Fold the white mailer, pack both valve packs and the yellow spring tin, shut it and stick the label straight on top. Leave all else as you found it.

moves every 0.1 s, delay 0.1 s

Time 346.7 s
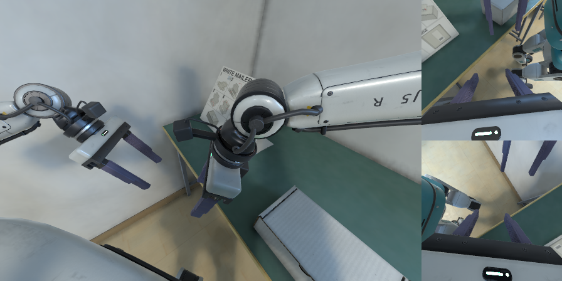C542 R490590291466594503510500600075e580504265 L456591309557582496492500400080e364550261 E520542

B502500542
B502500534
R501500500 B501500525
B501500516
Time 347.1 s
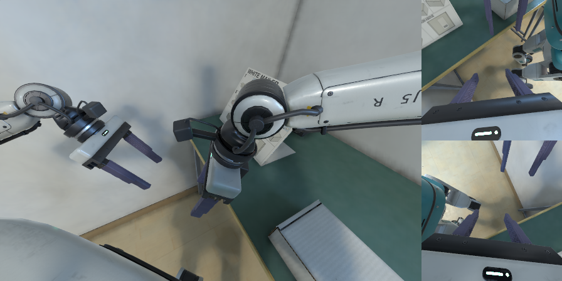C542 R490590291466594503510500600075e580504265 L456591309557582496492500400080e364550261 E520542

L501500501 B501500507
hold
L501500500
hold
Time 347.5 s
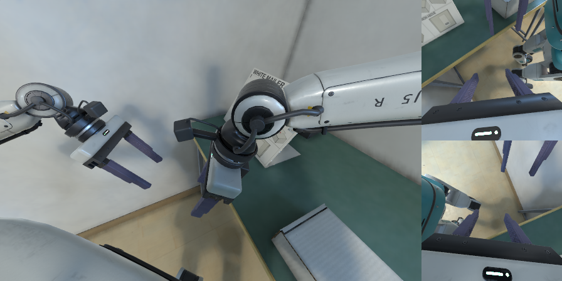C542 R490590291466594503510500600075e580504265 L456591309557582496492500400080e364549262 E520542

hold
hold
R518499513501504502465
R537498525501509504500
R546499523497513508500
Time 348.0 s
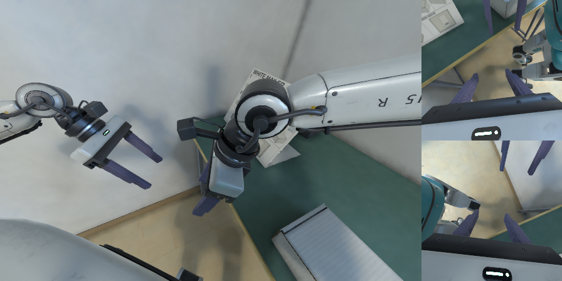C542 R495589295464593506514499599075e588506262 L456591309557582496492500400080e364549262 E520542

R546501516492517512500
R542501508487521518500
R537499502483524522500
R532495500482525524500
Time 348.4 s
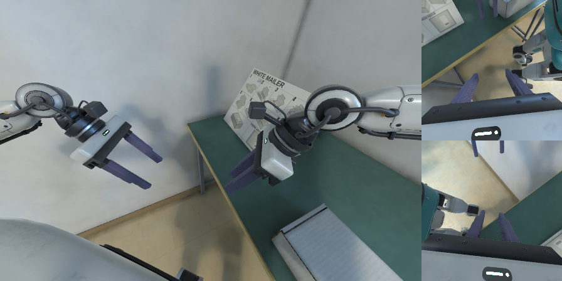C542 R515589301445584505540520590040e611521249 L456591309557582496492500400080e364549262 E520542

R528492501483525526500e535533459
R526489505483525526500e528532460
R526487510484526526500e522531461
R530486516485527526500e517525461
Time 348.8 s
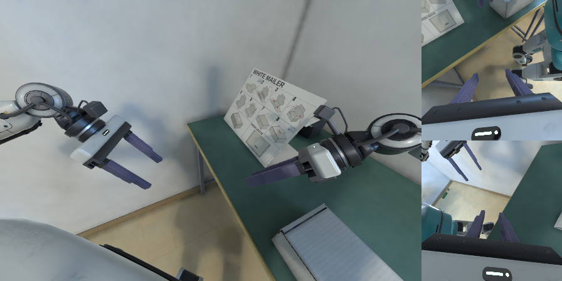C542 R527585302420558513553560559040e625535231 L456591309557582496492500400080e364549262 E520542

R535486521485527526500e513523464
R540488526486528525500
R545490529487528523500
R548494529488526521500
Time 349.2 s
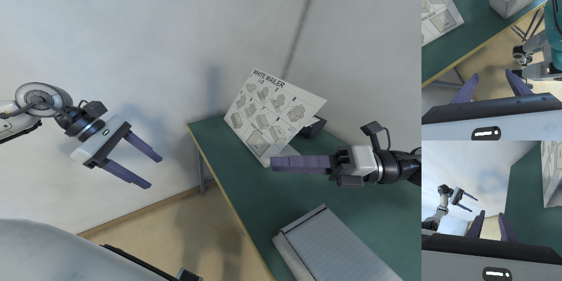C542 R544579312413531539541589521040e629544216 L456591309557582496492500400080e364549262 E520542

R549497528489524519500
R549501527490523517500
R549505526491522515500
R550508526492521514500
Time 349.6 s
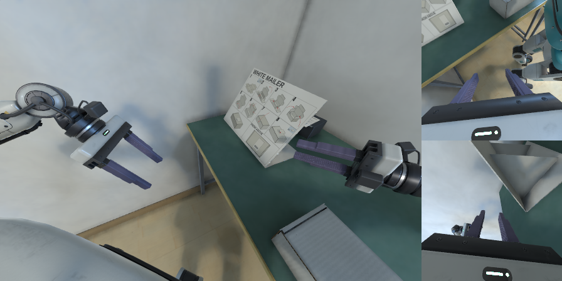C542 R566579325426516566517598494040e629549209 L456591309557582496492500400080e364549262 E520542

R549510525492521513500
R549513525492520512500
R548515526492519512500
R546517528493518511500
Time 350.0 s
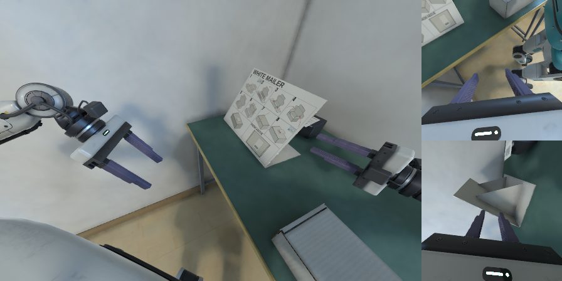C542 R588584336447513584492598480040e629553209 L456591309557582496492500400080e364549262 E520542

R543518530493518510500e497509515
R538517534493517510500e496507522
R532517539494516509500
R521514545495513507500
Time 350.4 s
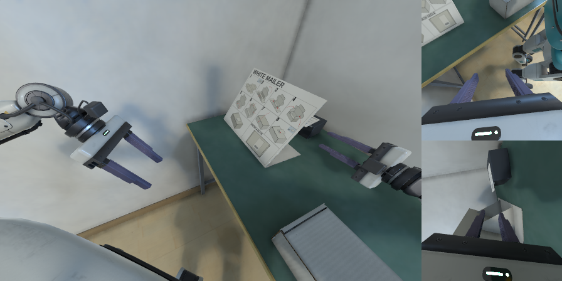C542 R606591351467516593471592474040e627557219 L456591309557582496492500400080e364549262 E520542

R509510548496511505500
R497503550498508503500
R490498547500505501500
R491497529501503500500
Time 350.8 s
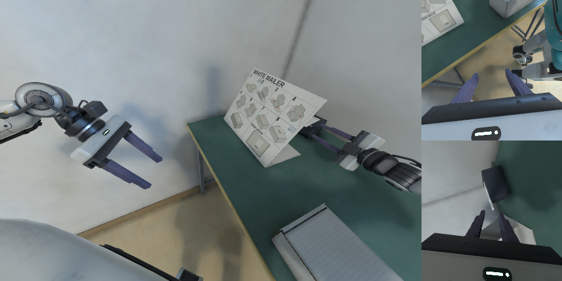C542 R609595371479518596460588475040e619561237 L456591309556582496492500400080e364549262 E520542

R495498510
hold
R498499501500500500500
hold
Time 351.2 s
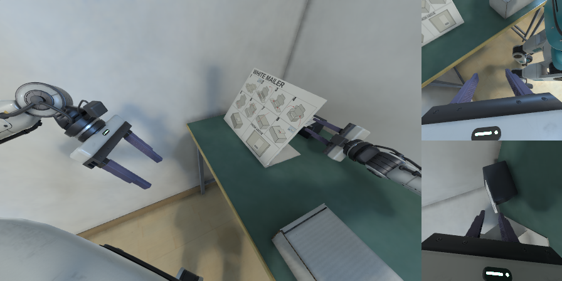C542 R608595376481517597460588476040e618562239 L456591309557582496492500400080e364549262 E520542

R499500501
R497503508
R494506516
R493507519
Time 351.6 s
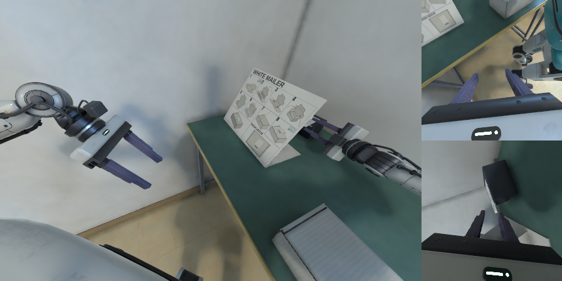C542 R607596379481517597459588476040e615562243 L456591309557582496492500400080e364549262 E520542

R495506519
R496506520
R496505520500501500500
R498503512
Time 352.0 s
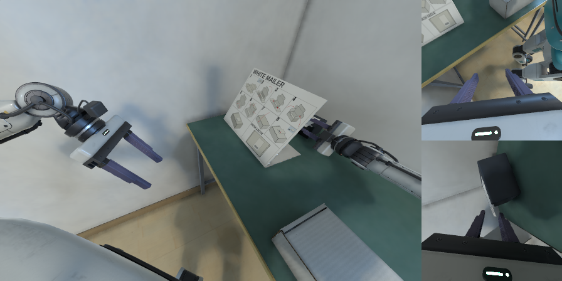C542 R604599388481517597460588476040e607563253 L456591309556582496492500400080e364549262 E520542

hold
hold
R500500500499500500460
hold
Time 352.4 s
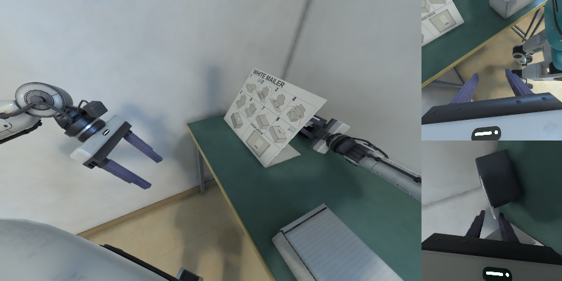C542 R604599390481518597459588476040e607563254 L456591309557582496492500400080e364549262 E520542

hold
hold
hold
hold
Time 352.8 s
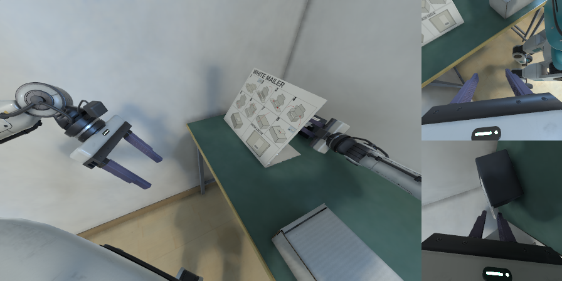C542 R604599390481518597459588476010e607563254 L456591309557582496492500400080e364549262 E520542

hold
hold
hold
hold
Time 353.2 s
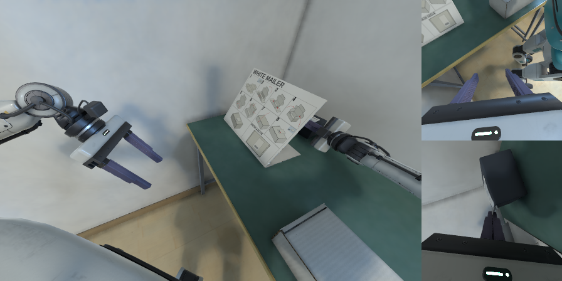C542 R604597390482517597460589477000e607563254 L456591309557582496492500400080e364549262 E520542

hold
R499508499499500501500
R499506499
R498495499
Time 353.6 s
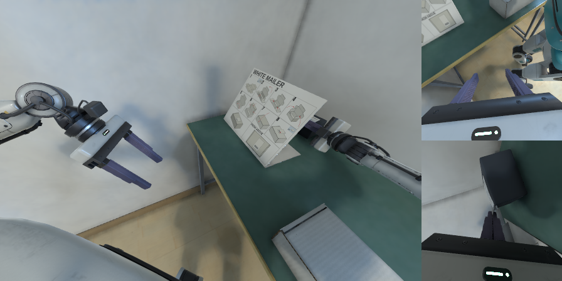C542 R604597390482517597460589477000e607563254 L456591309557582496492500400080e364549262 E520542

R497483498
R495472497
R495471497
R495472498
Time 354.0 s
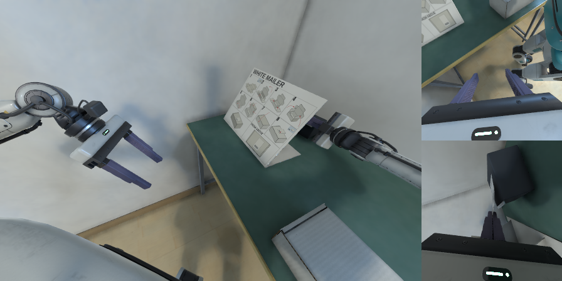C542 R603589389482517597459588476000e611556251 L456591309557582496492500400080e364549262 E520542

R496474497
R497484498
hold
hold
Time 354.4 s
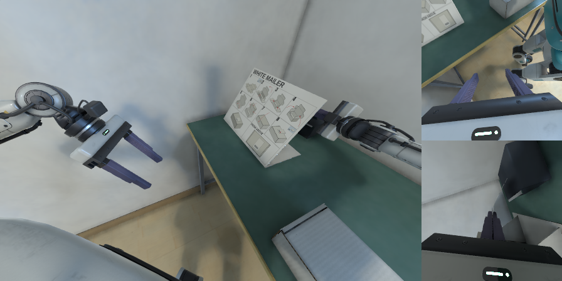C542 R601580388482518597459588476000e613551250 L456591309557582496492500400080e364549262 E520542

hold
B499500499
R500500500 B495500492
B487500479
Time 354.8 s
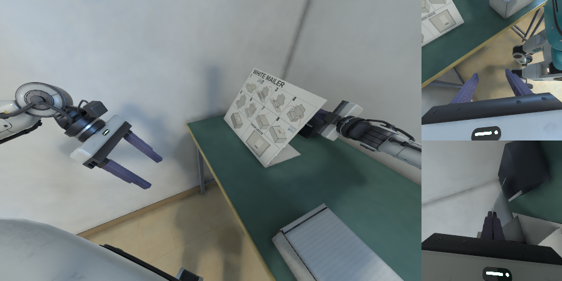C542 R601580388481518597459588476000e613551248 L456591309557582496492500400080e364549262 E520542

R501499498 B478501465
R502498498 L501499499 B469501452
R501499499 B462502442
R501499499 B458502434
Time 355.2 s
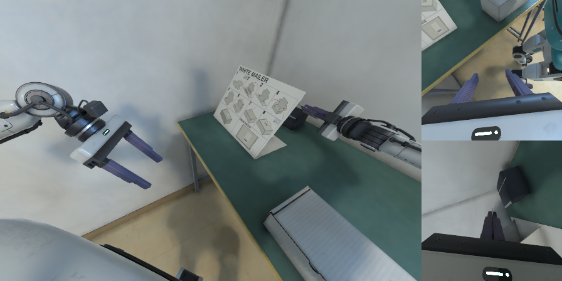C542 R602580388482518597459588476000e614551244 L456591309557582495492500400080e364549263 E520542

B456503430
R500500499 L500500500 B456503430
B457503433
B461503438
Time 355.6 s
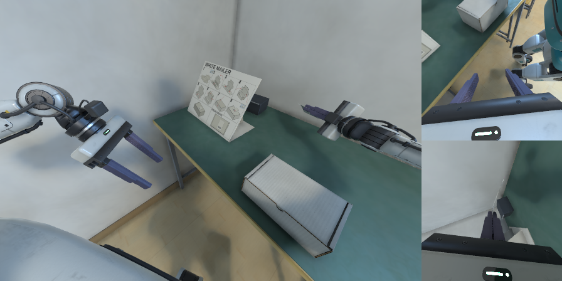C542 R602580388482518597459588476000e614551244 L456591310556582495492500400080e364549263 E520542

B466502446
R499501502 B473501457
B482500471
R499501502 B491500486
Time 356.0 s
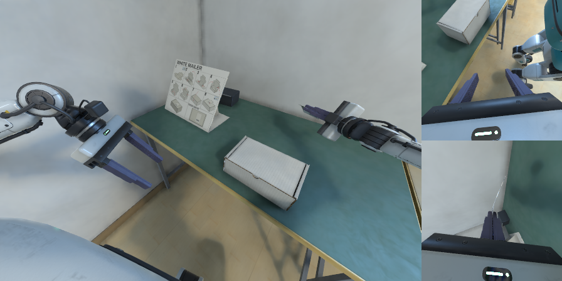C542 R602580388481517597459588476000e614551248 L456591310556582496492500400080e364549263 E520542

R498501503 L499501501
hold
hold
hold
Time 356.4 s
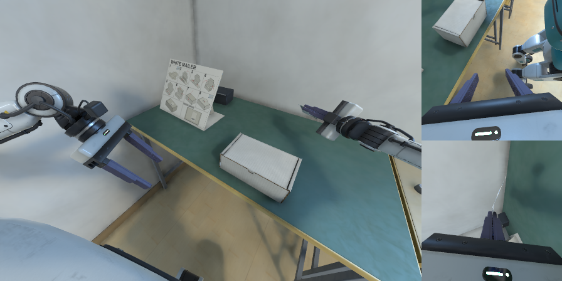C542 R601580388481518597459588476000e613551250 L456591309557582496492500400080e364549262 E520542

hold
hold
R498500497501500500500 L503500501500501501460
R488496484506498499500 L518498508503506505460
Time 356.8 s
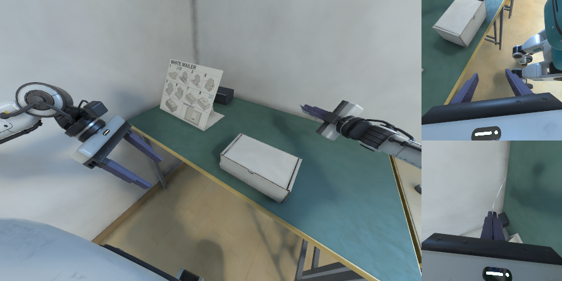C542 R601580388482517597459588476000e614552249 L456591309556582495492500400080e364549263 E520542

R478491470512496498500 L535496515505511509460
R477487463512496498500 L545494518505511510500
R475485460510496498500 L548493519505510508460
R471483460505495498500 L548492519505508505460
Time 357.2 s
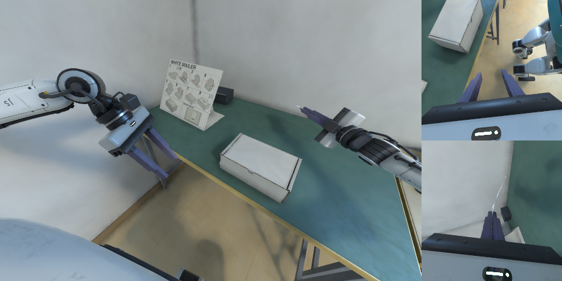C542 R592576375477504597463592487000e618569233 L472589316544589493476504403040e377530290 E520542

R470485461499496499500 L548491520504507504460e548467542
R468487462496496500500e510496474 L548489521503505503500e551471535
R467489462495496501500e508497477 L548487523502504502500e551478530
R466491463496496501500e506500478 L547485524501503502500e552483525
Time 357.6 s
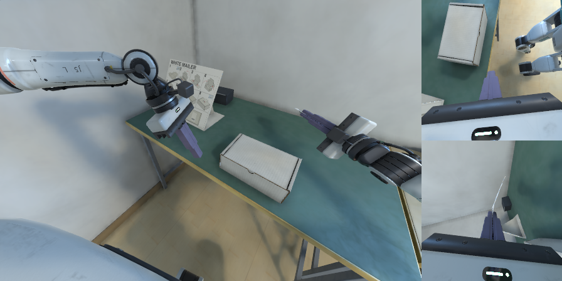C542 R579570358472506596464592483000e623568221 L493585325537593493466506406000e400518307 E520542

R466492463499497500500e503505480 L546484525501503502500e552486520
R464496463500496500500e501506482 L545484526502504503500
R461498465499493500500e502502485 L543484526502506505500
R461502468497489500500e504491491 L541485525502509506500
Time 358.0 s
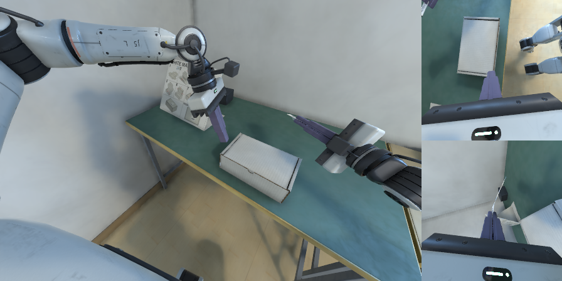C542 R563567341467509594465591479000e624570213 L513578336531595491460505409000e426513314 E520542

R460506472495486500500e508479496 L538486524503511507500
R465510476494487500500 L534492523503511508500
R473517480495490501500 L528501522502509506500
R478522482496492501500 L524508521501508505500
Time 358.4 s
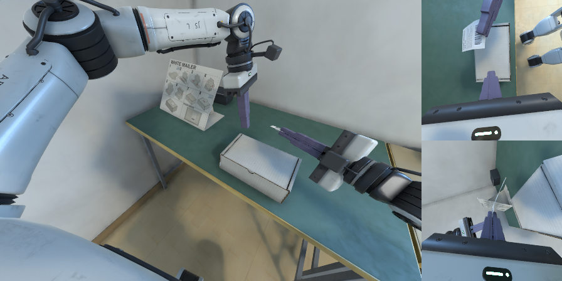C542 R547570329451515586470590467000e626564212 L530574346518598489445501417000e456514314 E520542

R485517488497495500500 L515507515501505504500
L506503506
hold
L499500501501500499500
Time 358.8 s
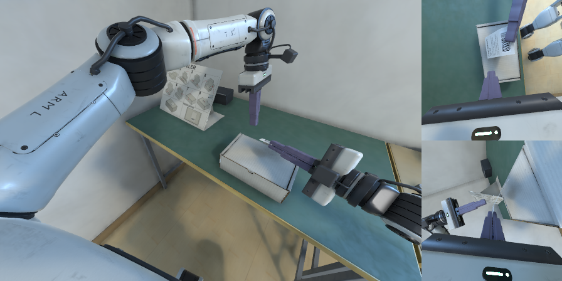C542 R542576325446518582471588463000e626564211 L535576351513598489440499420000e467518312 E520542

hold
hold
R500500500
hold
